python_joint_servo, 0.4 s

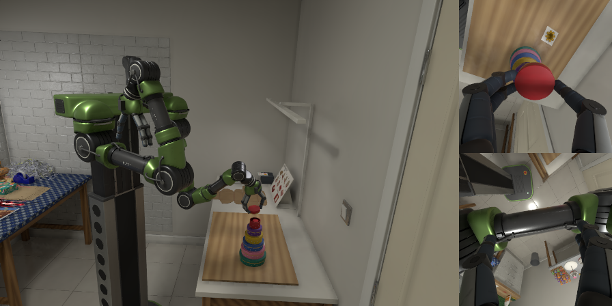R joints -3 76 129 -2 114 2, 272 -206 1519, 0 0 -100, 100 0 0, 126, tips 0 -75 146, 12 74 147, -12 74 147. L joints 8 7 126 -31 -94 -150, 500 353 1092, 7 12 -99, 61 78 14, 55, tips 0 36 145, 12 -36 146, -12 -36 147. Torso joints 727. Base. Camera 1042 -834 1742, -49 83 -27, 85 52 4
right.servo_j([-0.058, 1.335, 2.256, -0.040, 1.995, 0.028])
right.gripper.move(0.126)
right.move_thumb(0.000, -0.075, 0.146)
right.move_index(0.012, 0.074, 0.147)
right.move_middle(-0.012, 0.074, 0.147)
left.servo_j([0.142, 0.120, 2.192, -0.548, -1.632, -2.613])
left.gripper.move(0.055)
left.move_thumb(0.000, 0.036, 0.145)
left.move_index(0.012, -0.036, 0.146)
left.move_middle(-0.012, -0.036, 0.147)
torso.move(0.727)
base.move(0.000, 0.000, 0.000)

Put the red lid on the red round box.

right.servo_j([-0.058, 1.336, 2.258, -0.041, 1.993, 0.028])
left.servo_j([0.051, 0.109, 2.133, -0.595, -1.584, -2.530])
left.gripper.move(0.040)
left.move_thumb(0.000, 0.028, 0.144)
left.move_index(0.012, -0.028, 0.145)
left.move_middle(-0.012, -0.028, 0.146)
